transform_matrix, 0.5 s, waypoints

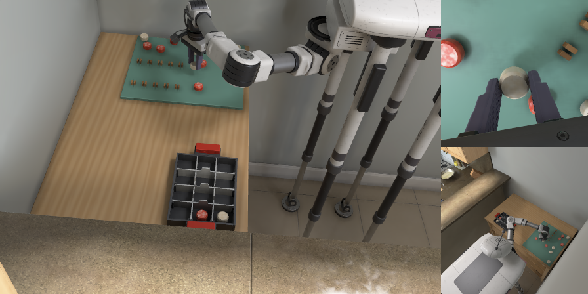R 660 -113 64, 0 0 -100, 69 -72 0, 31. Base. Camera 602 1287 1140, -4 -68 -74, -100 -3 8
matrix: 0.720 0.694 0.002 0.660 0.694 -0.720 -0.001 -0.113 0.001 0.002 -1.000 0.064; gripper: 0.031
base: 0.000 0.000 0.000

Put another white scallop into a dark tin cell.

matrix: 0.720 0.694 0.002 0.658 0.694 -0.720 0.000 -0.020 0.001 0.002 -1.000 0.088; gripper: 0.030
